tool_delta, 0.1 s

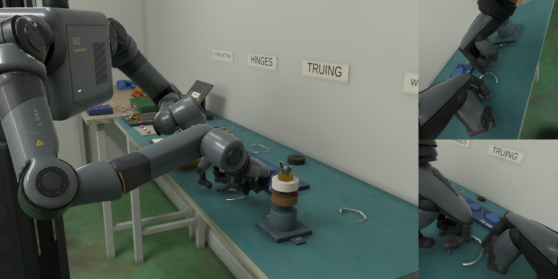R 96 412 946, -3 94 35, 80 -18 57, 0, tips 23 44 81, 23 47 124, 6 44 75, -13 40 67. L 10 425 997, -16 99 3, -97 -17 16, 4, tips 17 -32 107, 25 -60 108, 6 -44 74, -13 -40 67. Camera 433, 0 27 96, 100 1 0

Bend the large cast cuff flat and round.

R498499510500500500500t500500499i500500500m500500500r500501500 L500499510500500500501t500501500i500500501m500500500r500500500
